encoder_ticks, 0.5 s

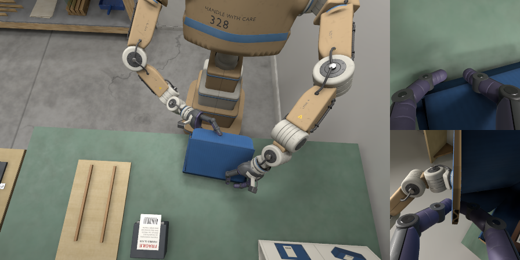R joints 54 22 -110 76 55 15 -139, 482 8 160, 50 81 31, 53 0 -85, 0, tips 0 -9 146, 0 4 145. L joints 93 4 -124 43 -31 19 -128, 639 101 66, 42 -35 -84, -18 -94 30, 21, tips 0 19 145, 0 -19 147. Torso joints 527. Base. Camera 680 -45 824, -29 -5 -96, -19 98 1
2665,2297,800,2910,2674,2213,465,0,0,-9,146,0,4,145,3106,2094,635,2538,1693,2263,587,21,0,19,145,0,-19,147,527,0,0,2048

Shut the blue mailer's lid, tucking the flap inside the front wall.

2659,2292,811,2891,2647,2202,505,0,0,13,133,0,-23,127,3105,2092,635,2536,1693,2265,587,21,0,19,147,0,-19,147,526,0,0,2048
